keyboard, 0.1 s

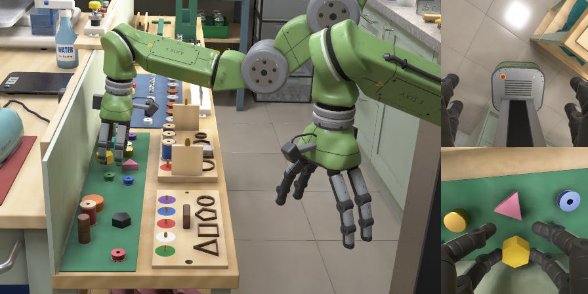R -218 595 1309, -11 99 0, 0 0 -100, 41, tips 18 -29 147, 18 29 147, -18 24 148, -18 -22 148. L 175 474 848, 0 100 0, -58 0 81, 126, tips 18 74 147, 18 -74 147, -18 -74 147, -18 74 147. Base. Camera 636, 2 40 92, 100 -4 0

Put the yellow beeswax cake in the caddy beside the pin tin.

R> d10 r9 w5 q5
